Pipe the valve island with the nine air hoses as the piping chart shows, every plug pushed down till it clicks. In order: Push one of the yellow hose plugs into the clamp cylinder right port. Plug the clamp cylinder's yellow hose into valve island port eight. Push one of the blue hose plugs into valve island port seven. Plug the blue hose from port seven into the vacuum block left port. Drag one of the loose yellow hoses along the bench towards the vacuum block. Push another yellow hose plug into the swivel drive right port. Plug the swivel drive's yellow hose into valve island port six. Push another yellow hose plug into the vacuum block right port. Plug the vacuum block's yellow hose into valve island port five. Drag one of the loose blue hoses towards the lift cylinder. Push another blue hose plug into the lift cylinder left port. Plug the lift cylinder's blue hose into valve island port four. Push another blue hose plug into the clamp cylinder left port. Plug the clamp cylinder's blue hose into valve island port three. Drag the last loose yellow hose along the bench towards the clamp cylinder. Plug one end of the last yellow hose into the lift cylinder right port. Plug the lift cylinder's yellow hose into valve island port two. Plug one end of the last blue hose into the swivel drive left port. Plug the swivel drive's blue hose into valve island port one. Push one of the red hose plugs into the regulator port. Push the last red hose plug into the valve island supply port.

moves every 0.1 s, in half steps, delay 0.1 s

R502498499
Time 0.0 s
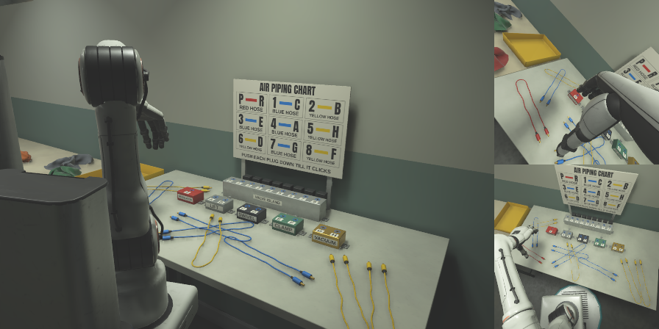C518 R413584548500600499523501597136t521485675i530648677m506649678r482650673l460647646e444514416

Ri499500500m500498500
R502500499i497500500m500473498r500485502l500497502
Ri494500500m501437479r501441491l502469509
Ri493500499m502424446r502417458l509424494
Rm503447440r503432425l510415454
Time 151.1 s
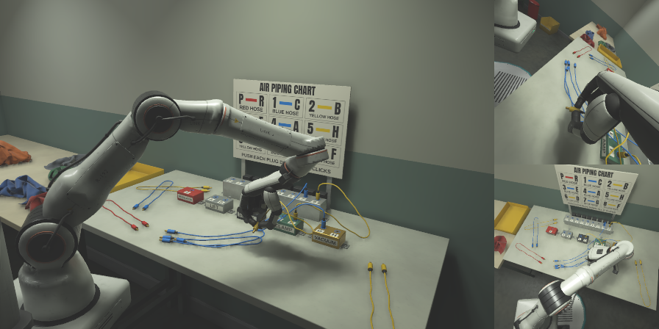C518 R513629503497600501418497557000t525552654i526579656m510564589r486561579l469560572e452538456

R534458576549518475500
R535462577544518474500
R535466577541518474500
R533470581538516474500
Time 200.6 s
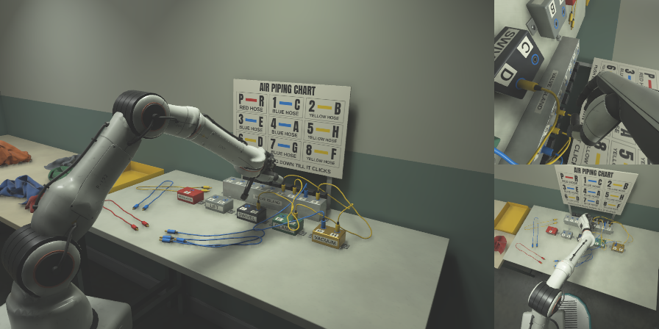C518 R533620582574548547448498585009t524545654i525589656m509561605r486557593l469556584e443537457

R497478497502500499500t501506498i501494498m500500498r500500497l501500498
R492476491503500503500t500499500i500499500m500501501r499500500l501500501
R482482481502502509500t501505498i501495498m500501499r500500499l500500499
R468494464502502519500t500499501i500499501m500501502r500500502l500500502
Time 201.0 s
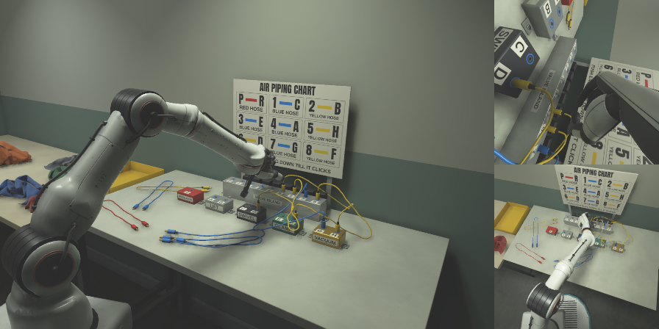C518 R532617582574548547448497585004t525549653i525586656m509561604r486557592l470556583e442536456

R452508448500502531500t500502499i500496499m501500500r500500499l501500500
R441518432499504542500t501507498i501492497m500500496r500500496l501501497
R434522422497504549500t500499501i500501501m500500501r500500501l500500501
R428526419493506552500r500500502
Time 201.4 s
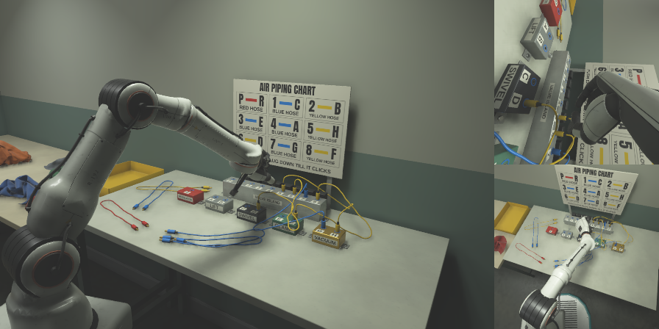C518 R522619571563562546452485586000t525551653i526582655m509562603r486557592l470556583e438530449

R428526419492508553500t499495502l500499502
R430526421489510553500
R430528421485510554500
R430528421482512554500
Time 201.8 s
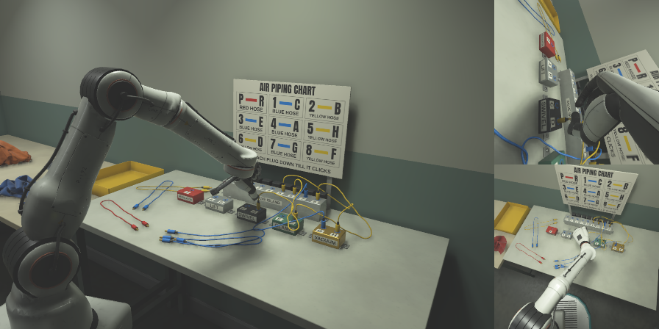C518 R504626552534586539467472590004t524548654i526585657m509562605r486557594l470555584e432522439

R430530421479514553500
R430528421478516555500
R431530422475516552500
R433530425473516548500
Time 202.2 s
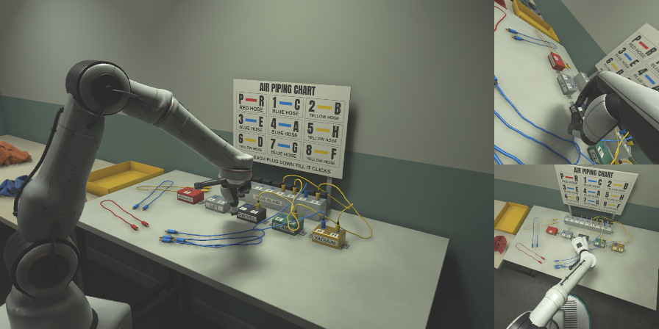C518 R489632537506596526485475596004t524548654i526585657m509562605r486557594l470555584e429520434

R436530428471516547500
R447526442473514540500
R460524455477510529500
R477524475484506518500
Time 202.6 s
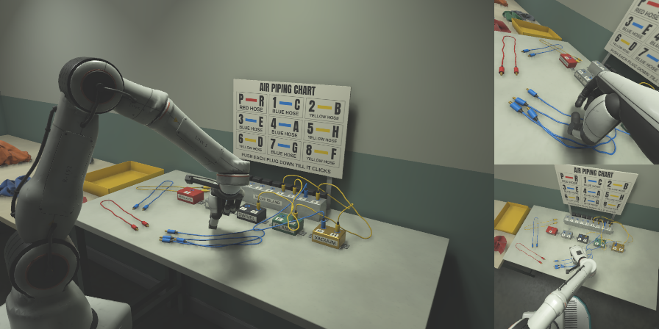C518 R474638521476597510503491600004t524548654i526585657m509562605r486557594l470555584e428519432

R490526488489502512500
R497524497495500507500
R500516500497500503500
R500508500498500501500
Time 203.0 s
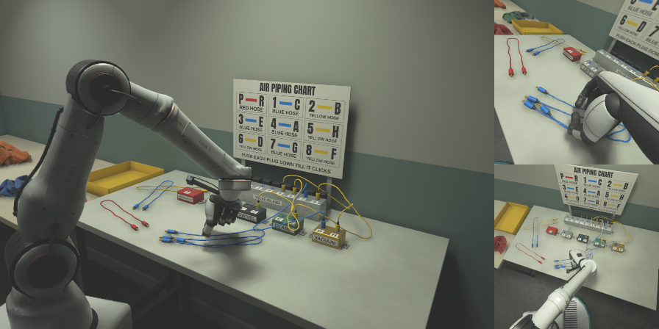C518 R471644517466594503506500600004t524548654i526585657m509562605r486557594l470555584e431521434

R499500498
hold
R499498498
hold
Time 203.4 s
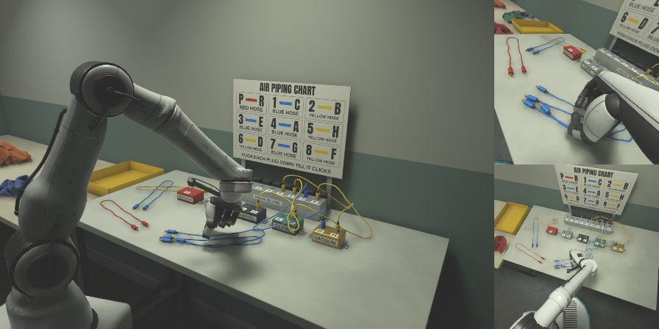C518 R471645517466594502506500600004t524548654i526585657m509562605r486557594l470555584e431521434

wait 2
R487504500
R474510503
R468514503
R471514503
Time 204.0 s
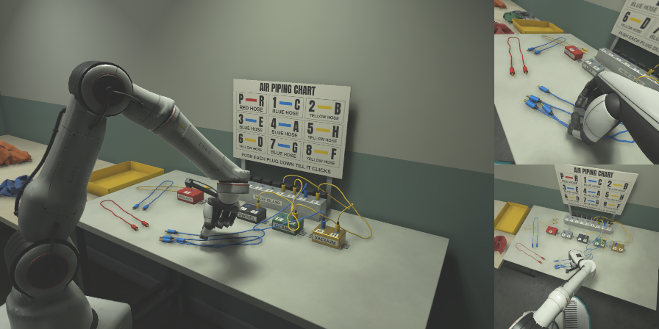C518 R467646518466594502506500600004t524548654i526585657m509562605r486557594l470555584e430521435

R483516501
R494518499
R499518498
R499514498
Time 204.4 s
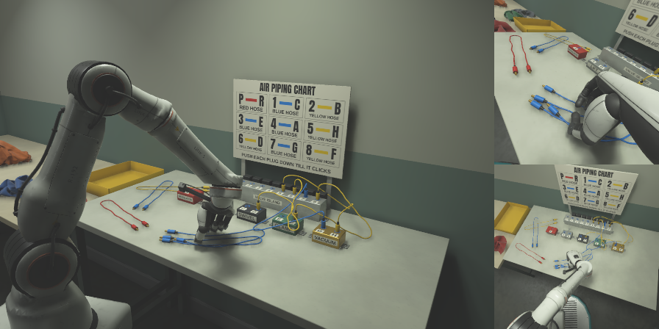C518 R465650518466594502506500600004t524548654i526585657m509562605r486557594l470555584e431521436

R499512498
R502508499
R500504500
R499504498
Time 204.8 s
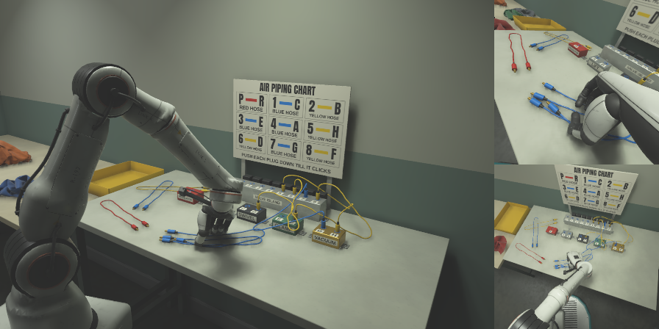C518 R464652518466594502506500600004t525548654i526585657m509562605r486557594l470555584e432522437

Ri499500500
hold
Rt499502501i499499500
Rt500505501i501496501
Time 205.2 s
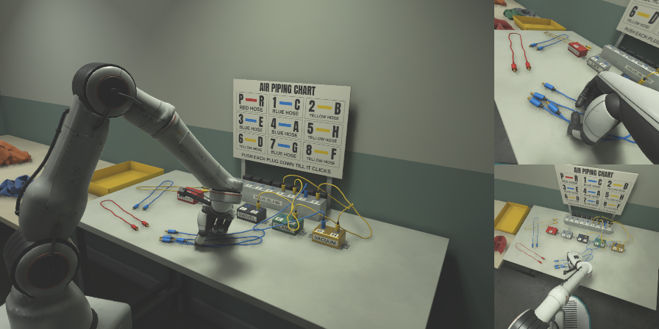C518 R464652518466594502506500600004t525548654i525585656m509562605r486557594l470555584e432522437

hold
Ri501495500
Rt499503500i500495500
Ri500495500
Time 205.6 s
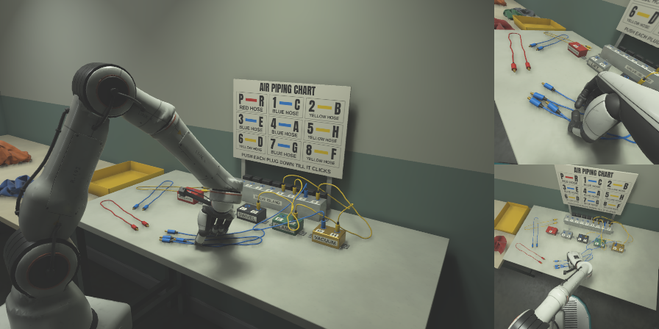C518 R465652518466594502507500600000t525553654i526581657m509562605r486557594l470555584e432522437

Rt499503500i500495500
Rt499503500i500495500
Rt499503501i500495500
Rt500503500i501495499
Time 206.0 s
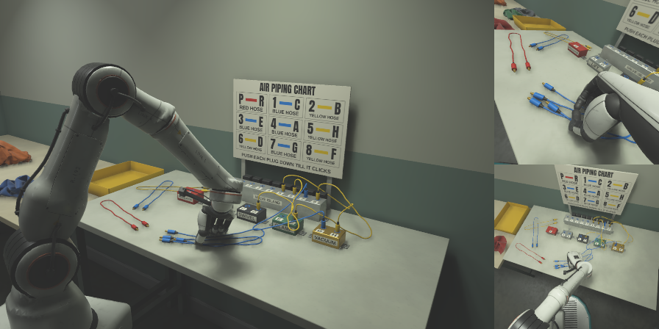C518 R464652518466594502507500600000t525556654i526575657m509562605r486557594l470555584e432522437

Rt500504500
R499504498t499500500i500499499
Rt500504498i501495497m500500498r500500498l501500499
Rt501508496i502491495m500499495r500500496l501501496
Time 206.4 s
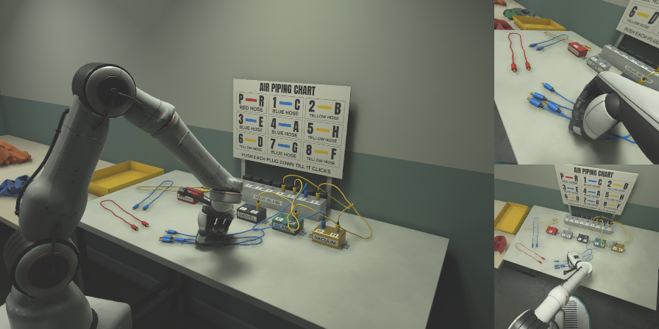C518 R465652518466594502507500600000t525556655i527574657m509562605r486557594l470555584e432522437

Rt501510495i502489494r500500496
Rm500500495r500500496l501501496
Rm500500495r500500496l501501497
Rr500500496l501501497
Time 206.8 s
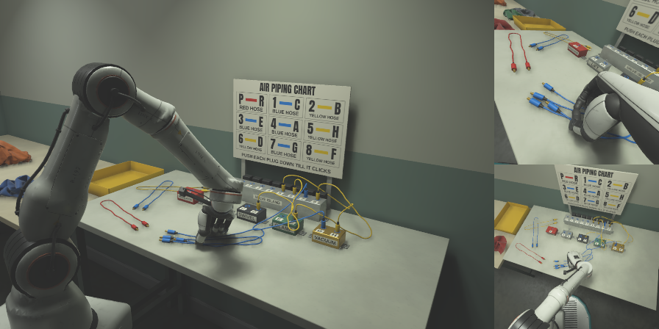C518 R465652518466594502507500600000t525556654i527573657m509561599r486557589l470557580e432522437

Rm500500496r500501496l500501497
Rm500500496r500501496l500501497
R499502498m500500496r499501496l500501497
R499498498m500501496r499501496l500501497
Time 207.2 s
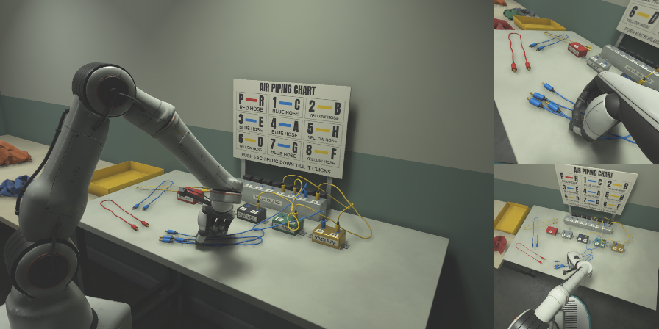C518 R465652518466594502506500600000t525556654i527573657m509561594r486558584l470558576e432522437

R499490498
R499480498m500502498r500502498l500501498
R499470498t501507497i502493496m500502498
R499460498t500505498i501495497r500502499
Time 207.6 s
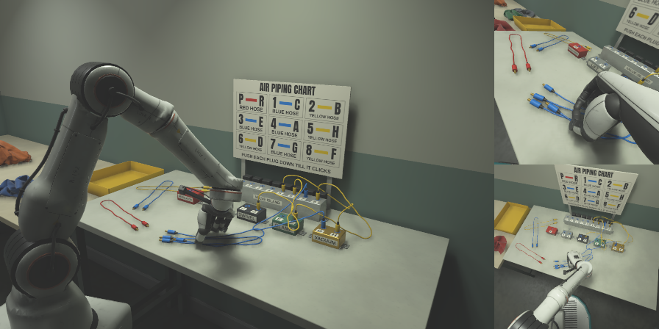C518 R464650518466594502506500600000t525556655i527573657m509563590r486559580l469559573e431521436

R499454498r499502499
R499466498t500506497i501494496
Rt500507497i501493496
hold
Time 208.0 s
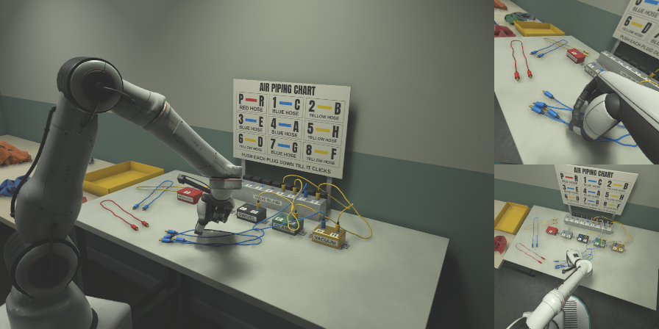C518 R464642518466594502507500600000t525556655i527574657m509564589r485561579l469560572e426519432

Rt500505498i501494497
hold
hold
hold
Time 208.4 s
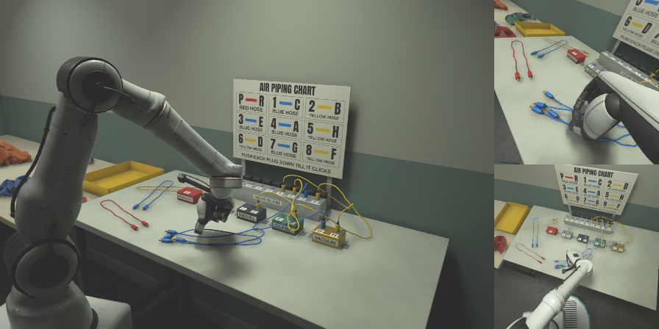C518 R464642518466594502506500600000t525556655i526573658m510564589r485561579l469560572e427519432

R499490498i501494496
R497480500
R494466499500504500500
R493454501500506500500
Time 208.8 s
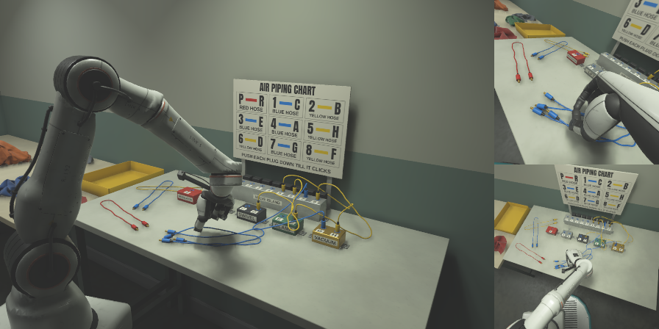C518 R464640518466594502507500600000t525556655i526574658m510564589r485561579l469560572e426518432

R494438505500506500500t500506497
R493430511500506500500t501507496i502493495
R495432519500508500500t501508496i502492495
R499438527500510500500t501509495i502491494
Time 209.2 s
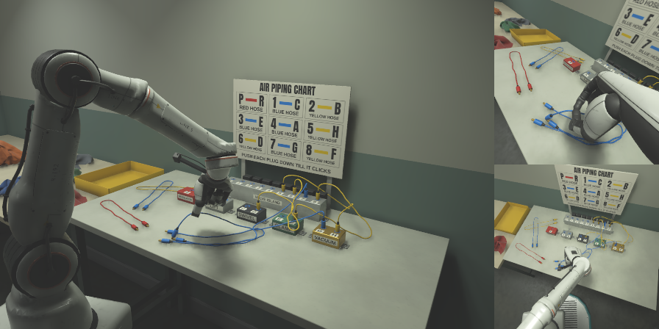C518 R463626520466594504512500599000t525556655i527574657m509564589r485561579l469560572e419516427

R504448533500510500500t500510495i501490494
R505462535501510502500t501511494i502489493
R509476539501510502500
R512488540500510500500t501510495i502490494
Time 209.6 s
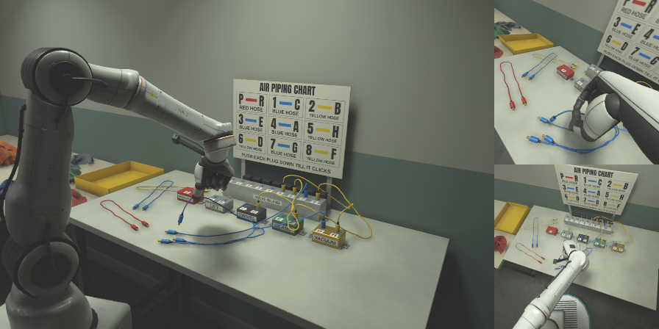C518 R464617528466594507520500598000t525557655i528573657m509564589r485561579l469560572e415515425

R516504539500510500500t499507497i500493496
R519516536502510499500t499508496i500492495
R524532535502510499500t500509495i501491494
R524544529502510499500t501510495i502490494
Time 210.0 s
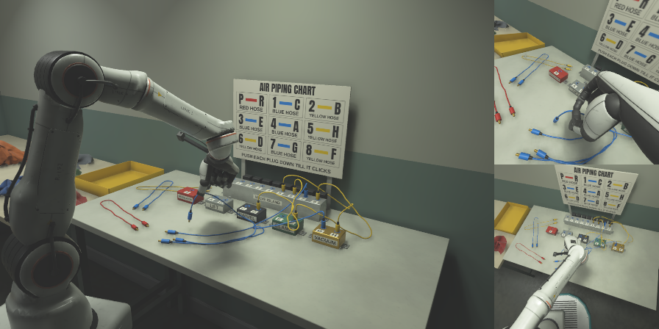C518 R468618537467594509527501596000t525557655i527573657m509564589r485561579l469560572e419516429

R528562521503512500500t501511494i502489493
R531574513502512499500
R533584502502510499500
R529584494503510497500
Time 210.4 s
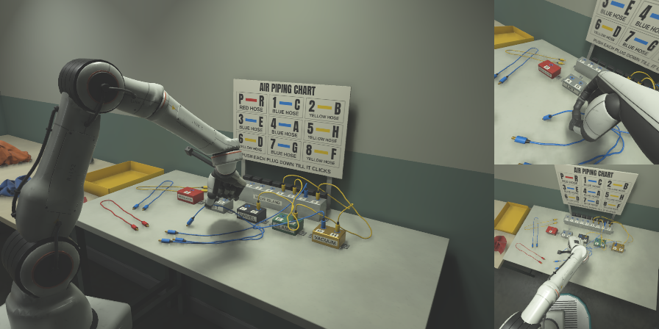C518 R474633541467594511534501594000t525557655i526573657m510564589r485561579l469560572e426520437

R524580488502510499500
R520566486
R515546487500504497500
R510530490500504497500
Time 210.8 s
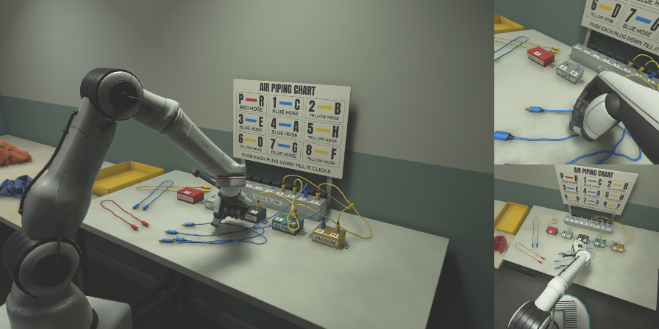C518 R480650539468594513539501592000t525557655i526573657m510564589r485561579l469560572e434525443

hold
R499502496t501508496i502492495
Rt500505498i501494497
hold
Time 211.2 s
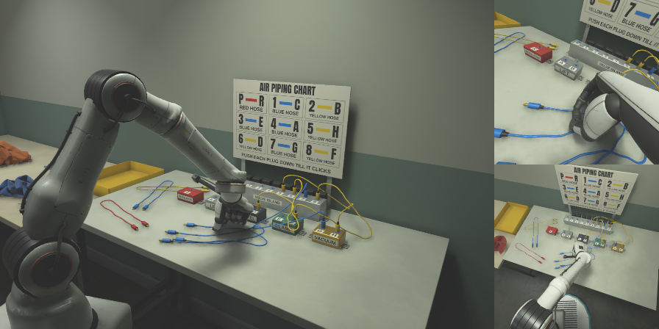C518 R480651539469594513540500592000t525557655i527573657m510564589r485561579l469560572e435525443

hold
Rt500501498i500499497m500500503r500499502l501499502
Rt500494499i499508498m499498509r500499506l501498504
Rt500489500i499514499m499496512r500497512l501497510
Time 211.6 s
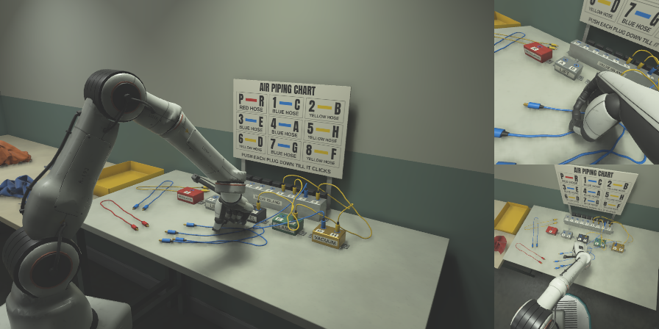C518 R480651539469594513540500592000t525556654i526574657m509564590r485560581l469559573e434525443

Rt499489501i498513501m499499511r500498507l501498506
Rm500500507r500500503l500499503
Rt500498500r500500503l500500502
Rm500500503r500500503
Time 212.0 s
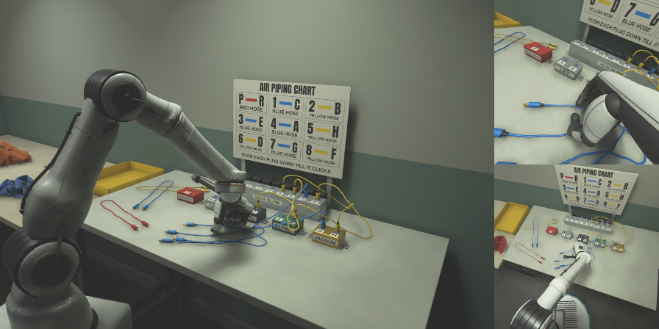C518 R480651539469594513540500592009t524545655i525589657m509561603r486558589l469556580e434525443

Rl501500502
Rr500499502l501500502
hold
Rl500499502
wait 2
Rl501500500
hold
R499496498
R497490500
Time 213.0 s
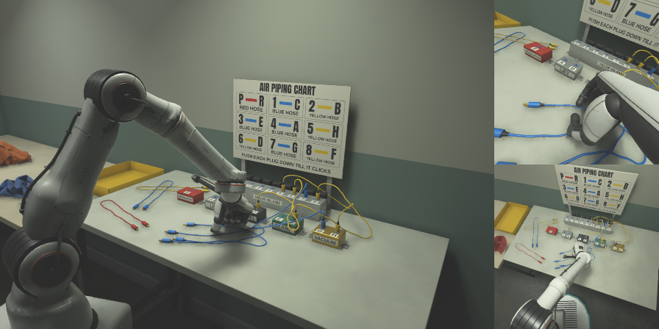C518 R480651539469594513540500592009t524545655i525589657m509561605r486557594l470555585e434525443

R494482502
R485474504
R478468508
R470470511
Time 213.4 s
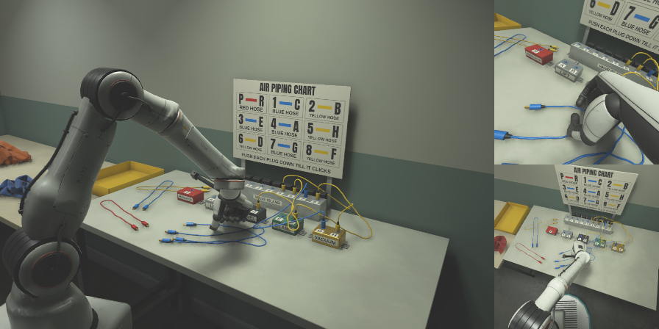C518 R478647540469594513540500592009t524545655i525589657m509561605r486557594l470555585e431523442

R466476512
R468484511
R474490509
R484496506
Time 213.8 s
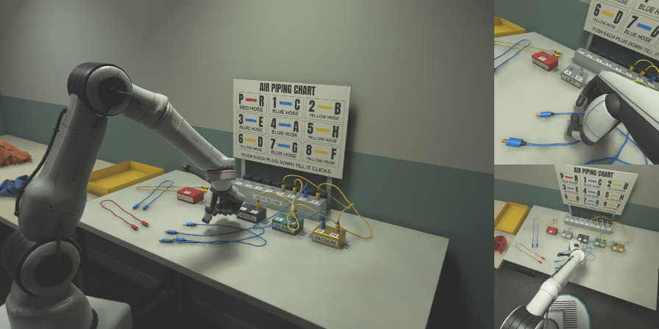C518 R472643542469594513540500592009t524545655i525589657m509561605r486557594l470555585e428522440

hold
hold
hold
hold
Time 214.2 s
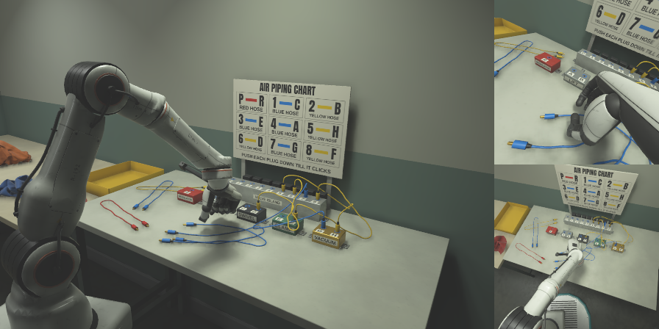C518 R470643543469594513540500592009t524545655i525589657m509561605r486557594l470555585e427521440

hold
hold
R490500500502488506500
R480504501503476510500
R477508501503470510500
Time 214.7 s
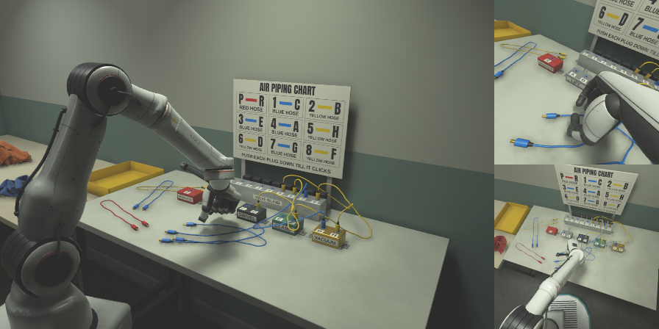C518 R468643543465593511532501595009t524545655i525589657m509561605r486557594l470555585e429523442

R476508502503470513500
R476508502503470513500
R476508502503470513500
R476506502503470513500
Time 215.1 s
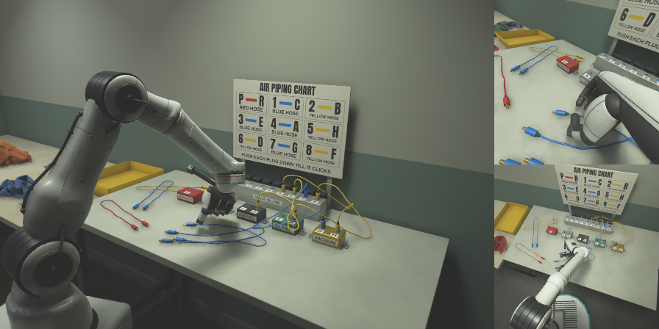C518 R462645543455589504510501600009t524545655i525589657m509561605r486557594l470555585e436528448

R476508502502472512500
R474518500502482509500
R475528498
R476524496
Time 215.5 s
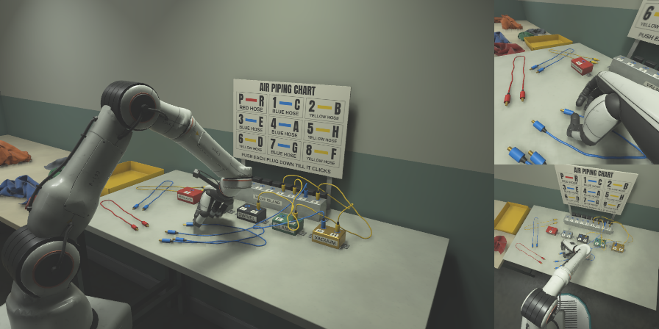C518 R457649544450587498496500600009t524545655i525589657m509561605r486557594l470555585e439532452

R483512498
R492504499
R499504498
R499508498
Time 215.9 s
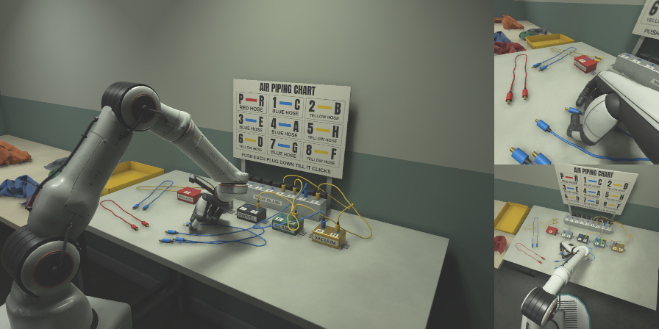C518 R455651543450586498496500600009t524545655i525589657m509561605r486557594l470555585e439532453

R499508498
R499506498
hold
Rt499499500
hold
Rt499502500i500497500
Rt499504501i500495501
hold
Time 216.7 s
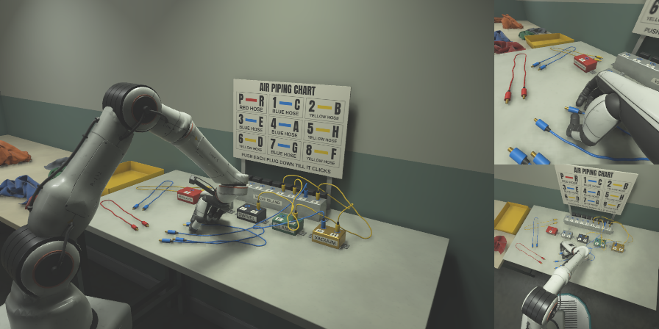C518 R455652544450586499496499600009t525545654i525588656m509561605r486557594l470555585e440533453

R497504497t499503500i501495500
Rt499503500i501495500
Ri501495500
Rt499503501i500499500
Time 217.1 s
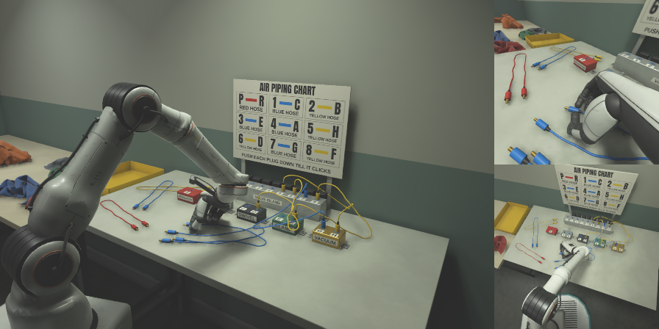C518 R455652543450586498496500600001t526549654i526582656m509561605r486557594l470555585e440533453

Rt499501499i500498498m500501499l500500499
Rt500507496i501492495m500500496r500501496l500501497
Rt500513494i502486493m500499495r500500496l501500496
Rt500514494i502487493m500500495r500500496l501501496
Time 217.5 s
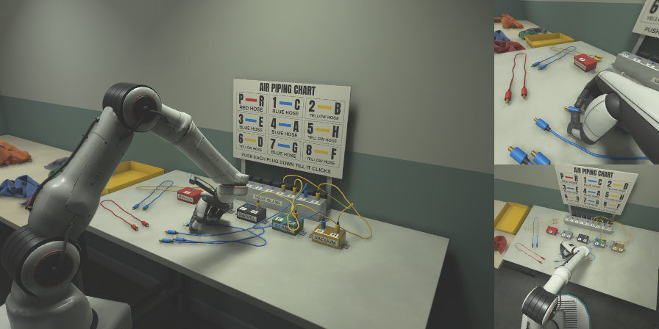C518 R455653543450586498496500600000t526550653i526580655m509562604r486557593l470556584e440533453

Rt501515494i503487493m500500495r500500496l501501496
Ri503487494m500500496r500500496
Rm500500496r500501496l501501497
Ri501486493m500500496r500501496l500501497
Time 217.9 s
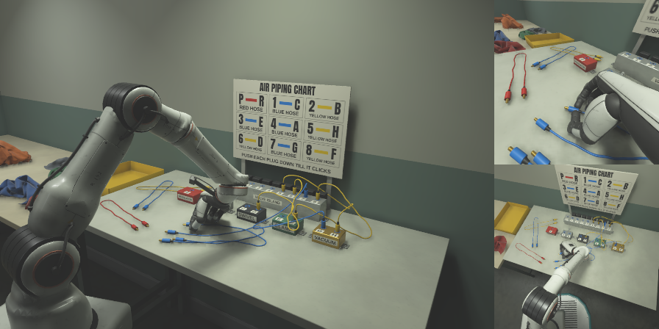C518 R455652543450586498496500600000t526551653i528578656m509561597r486557587l470557578e440533453

Rm500500496r500501496l500501497
Rm500500496r500501496l500501497
R497492497
R497480497502500499500t501515493m500501497r499502498l500501498
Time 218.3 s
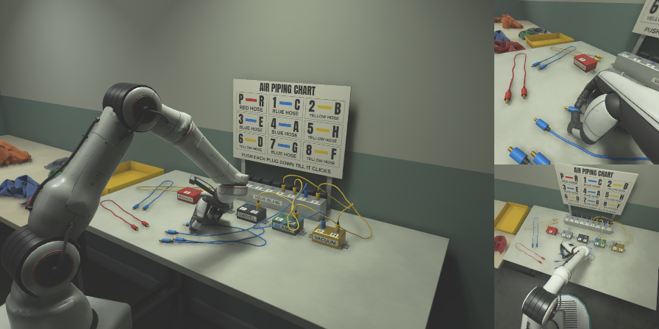C518 R455652543450586498496500600000t526551654i526578656m509562592r486559582l469558574e439533453

R498466501506498495500t501514494i502488494m500502498r499502498
R499458506511494491500t500509496i501492496m500502498l500501498
R503464513516488484500t500506498i501495498r500502498
R506472523523482478500t500506497
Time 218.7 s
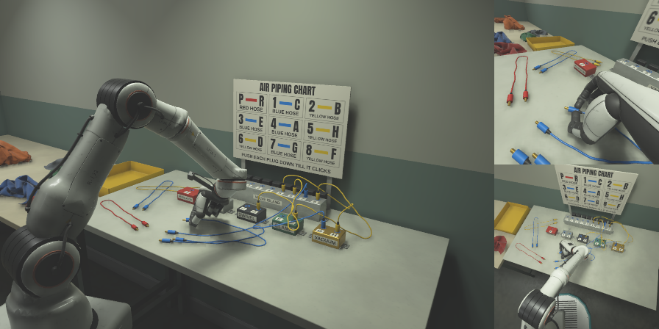C518 R455647544453588501494496600000t525551654i526578656m509563589r486560580l469560572e437530451

R509476534530474470500t501507497i501494497
R512474540535470466500t501509496i501492496l500500501
R513474541536470462500t501511495i502490495
R513476541537470460500t501512494i502489494
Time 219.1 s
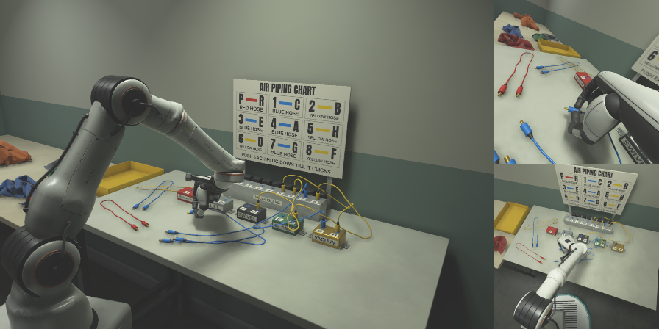C518 R458641552471595514473478594000t525551654i526579656m509564589r486562579l469560571e435529450

R513474541537472460500t502514493i503487493
R513476541535472461500t502515492i503486492
R513476541534474459500
R513478541533476458500t502517492i502485492
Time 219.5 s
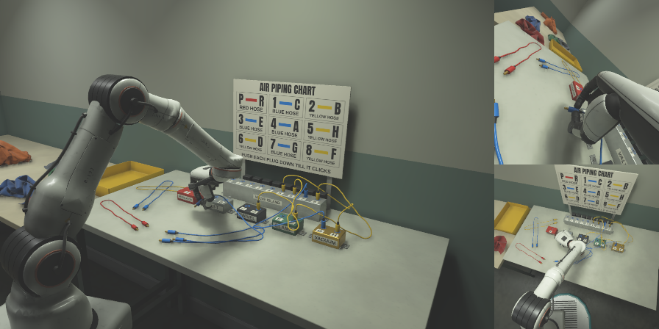C518 R463636564498592538442468575000t525551654i527578656m509564589r486562579l468560572e433528451

R513478541533476458500
R516480541533476458500
R516480541531478456500
R516478541530480455500
